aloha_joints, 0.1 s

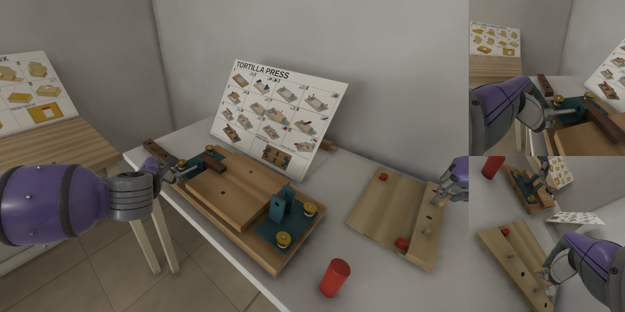R joints 116 64 -92 75 122 -52 -81, 609 -351 101, 37 -8 -92, 30 95 4, 0, tips 15 36 124, 16 55 126, 6 45 63, -10 43 56. L joints 91 68 -85 123 9 -74 145, 559 287 58, 63 -25 -74, -49 -86 -12, 8, tips 15 -31 124, 16 -62 125, 7 -45 62, -10 -43 56. Torso joints 409. Base. Camera 178 22 444, 78 20 -59, 25 -97 0
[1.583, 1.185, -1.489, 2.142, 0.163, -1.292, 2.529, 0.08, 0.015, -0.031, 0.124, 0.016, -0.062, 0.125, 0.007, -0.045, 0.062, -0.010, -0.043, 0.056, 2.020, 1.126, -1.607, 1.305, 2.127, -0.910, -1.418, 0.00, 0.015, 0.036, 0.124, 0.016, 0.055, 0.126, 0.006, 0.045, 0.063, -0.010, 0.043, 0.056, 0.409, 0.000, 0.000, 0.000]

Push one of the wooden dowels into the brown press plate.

[1.582, 1.186, -1.488, 2.143, 0.163, -1.292, 2.529, 0.00, 0.017, -0.047, 0.119, 0.018, -0.046, 0.120, 0.007, -0.045, 0.062, -0.010, -0.044, 0.056, 2.020, 1.126, -1.607, 1.306, 2.126, -0.909, -1.417, 0.00, 0.017, 0.050, 0.120, 0.019, 0.042, 0.121, 0.006, 0.045, 0.063, -0.010, 0.043, 0.055, 0.409, 0.000, 0.000, 0.000]
